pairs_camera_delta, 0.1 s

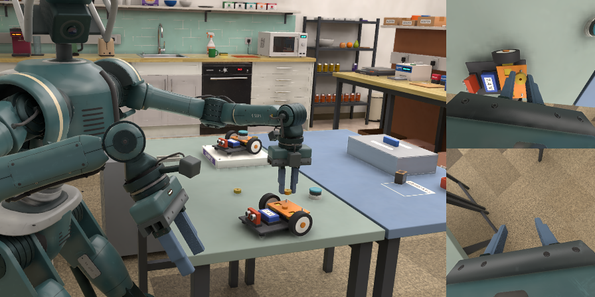R -51 170 734, 48 87 14, -19 26 -95, 58. L 178 112 1292, -2 96 27, 98 -4 22, 22. Base. Camera 535, 3 -96 -27

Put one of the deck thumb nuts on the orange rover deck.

R: position x=+0 y=+0 z=+0 | L: position x=+0 y=+11 z=+5 rotation rx=+0.1 ry=+0.0 rz=-0.1 grip=-5 | base forward=+0 left=+0 turn_left=+0.0
